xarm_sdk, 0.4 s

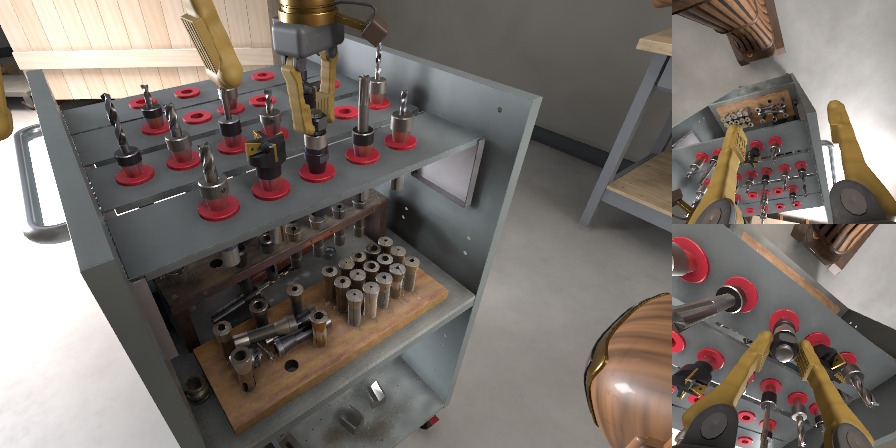R 599 -60 432, 0 0 -100, -34 94 0, 29. L 392 184 583, -3 0 -100, 0 100 0, 100. Camera 152 210 654, 65 -44 -62, -57 -82 -2
right.set_servo_cartesian([598.6, -60.1, 432.1, -179.9, 0.0, -160.2])
right.set_gripper_position(248)
left.set_servo_cartesian([392.4, 184.0, 583.3, 179.7, -1.5, 180.0])
left.set_gripper_position(850)

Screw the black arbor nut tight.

right.set_servo_cartesian([596.3, -58.1, 432.1, -179.9, 0.0, -223.4])
right.set_gripper_position(168)
left.set_servo_cartesian([391.4, 184.1, 583.9, 179.8, -1.4, 180.0])
